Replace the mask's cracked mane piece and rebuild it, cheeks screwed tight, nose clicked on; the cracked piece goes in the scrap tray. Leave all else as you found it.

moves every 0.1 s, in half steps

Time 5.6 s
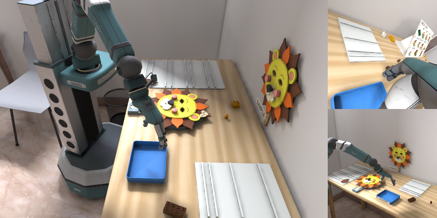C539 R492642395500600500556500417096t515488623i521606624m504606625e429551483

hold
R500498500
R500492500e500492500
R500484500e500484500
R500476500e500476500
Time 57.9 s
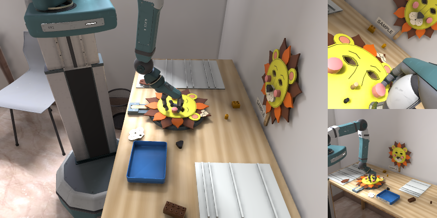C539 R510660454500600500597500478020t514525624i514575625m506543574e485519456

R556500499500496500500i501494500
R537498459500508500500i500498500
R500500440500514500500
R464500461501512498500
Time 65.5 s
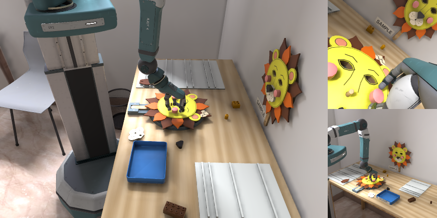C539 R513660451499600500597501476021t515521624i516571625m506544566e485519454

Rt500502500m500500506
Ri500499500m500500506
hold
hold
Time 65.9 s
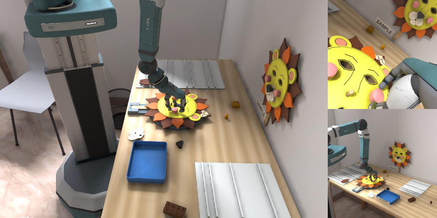C539 R513660451499600500597501476019t515523624i516571625m506543573e485519454

R479504488500504500500m500500502
R465506485500506500500m500500501
R478504515500498500500
R505500547500488500500
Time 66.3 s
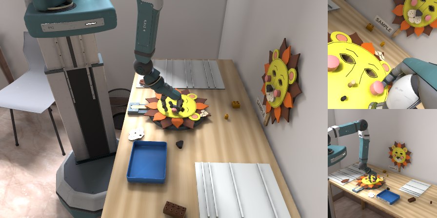C539 R509660452500600500597500476021t515523624i514576626m506543574e485520453

R538500538500488500500
R558500503500496500500i501493499
R539500460500508500500i500497500
R500500440500514500500i500499500
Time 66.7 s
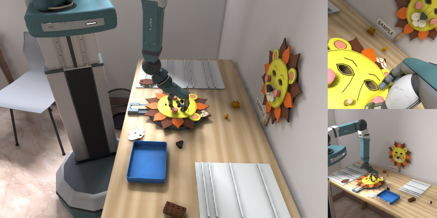C539 R516661451499600500597501476025t524517625i515570625m506543574e485520456

R463498460499512497500i500501500
R446498497499504497500t490509500
R463500541500492500500t495506499
R499500562499484502500t499502500
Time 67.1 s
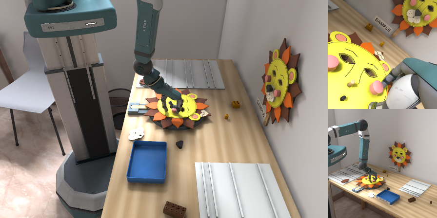C539 R509660450500600500597500474019t515524624i515572625m506543574e485520453

R537502540i500498500
R557500500t501499500i501493499
R537498459500508500500i500497500
R501498441500514500500i500499500
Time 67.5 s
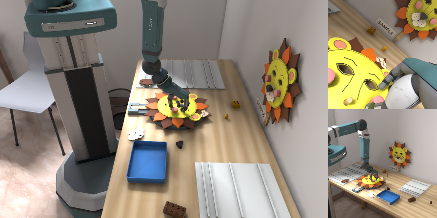C539 R516661451499600500597501476025t524517625i515570625m506543574e485520455

R464500461499512497500t495506499
R446500497499504497500t490509499
R463500541500492500500t495506499
R499498562500484500500t499501500
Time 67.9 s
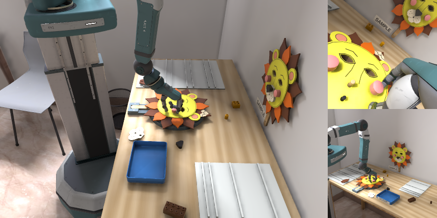C539 R509660452500600500597500476020t515524624i514576626m506543574e485520453

R538500538
R556502499i501494499
R537500459500508500500i500498500
R500498440500514500500
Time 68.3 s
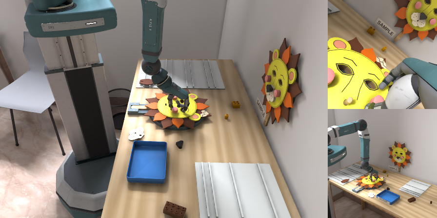C539 R516661451499600500597501476025t524517625i515570625m506543574e485520455

R464498461
R446500497t490510499
R463500541500492500500t495506499
R499500562500484500500t499502500
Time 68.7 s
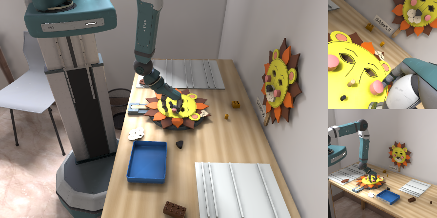C539 R509660452500600500597500476020t514524624i513576626m506543574e485520453

R537500540t500499500
R556500502i501494499
R537498459500508500500
R503498442500514500500i500499500
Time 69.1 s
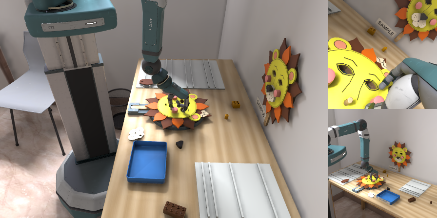C539 R516661451499600500597501476025t524516625i515570625m506543574e485520456

R484496472501508498500t495506499
R480494511499498497500t490510499
R484496523500494500500t493510499
Rt496507499
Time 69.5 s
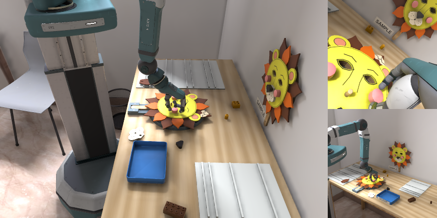C539 R513660451500600500597500476017t514525624i515570626m506543574e485519454

Rt499502500
R500500500t501500500
Rt502499501i500494500
Rt502499500
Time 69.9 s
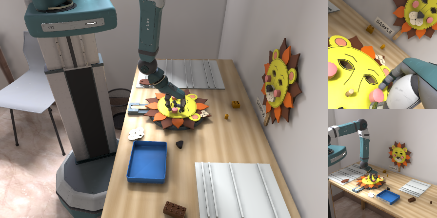C539 R513660451499600500597501476016t514525624i515567626m506543574e485519454

R500498500i500494500
Rt501499500i501494500
R500498500i500494500
R499498502t500501500i500498499
